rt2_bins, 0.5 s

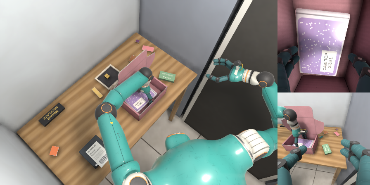R 414 -338 1100, 75 54 -38, 59 -81 2, 76, tips 0 -47 146, 12 46 146, -12 46 146. L 526 -11 850, 2 3 -100, -91 -42 -3, 112, tips 0 65 146, 12 -65 146, -12 -64 147. Base. Camera -13 270 2023, 43 -21 -88, -39 -92 3

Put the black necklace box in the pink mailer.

0 126 131 122 128 128 128 112 128 129 128 128 127 128 128 127 128 118 136 182 129 130 129 75 128 119 128 128 138 128 128 137 127 128 128 128
